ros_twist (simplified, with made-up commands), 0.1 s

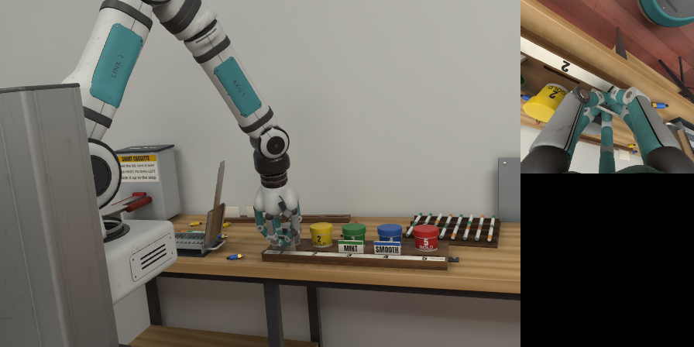R 495 -179 49, 24 6 -97, 35 92 15, 8, tips 0 -12 145, 10 -5 143, 8 7 144, -8 11 145, -14 -3 145. Base. Camera -590 -599 427, 91 38 -18, 37 -92 -9

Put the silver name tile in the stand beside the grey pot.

twist: {linear: {x: 0.001, y: -0.007, z: -0.005}, angular: {x: -0.09, y: 0.02, z: 0.01}}
gripper: {position: 0.000}
thumb: {thumb_x: 0.000, thumb_y: 0.000, thumb_z: 0.000}
index: {index_x: 0.000, index_y: 0.000, index_z: 0.000}
middle: {middle_x: 0.000, middle_y: 0.000, middle_z: 0.000}
ring: {ring_x: 0.000, ring_y: 0.000, ring_z: 0.000}
little: {little_x: 0.000, little_y: 0.000, little_z: 0.000}
cmd_vel: {linear: {x: 0.000, y: 0.000}, angular: {z: 0.00}}
